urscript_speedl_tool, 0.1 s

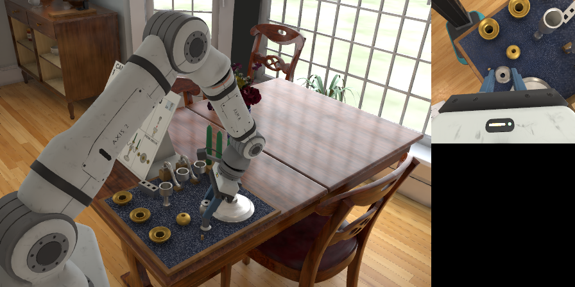R -4 707 892, -43 90 -7, -16 0 99, 36. Base. Camera 787, 1 49 87, 100 -3 0

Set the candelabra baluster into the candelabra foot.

speedl(in_tool([0.024, 0.003, -0.051, 0.00, 0.00, 0.00]), a=5)
rq_move(255)
set_base([0.000, 0.000, 0.00])
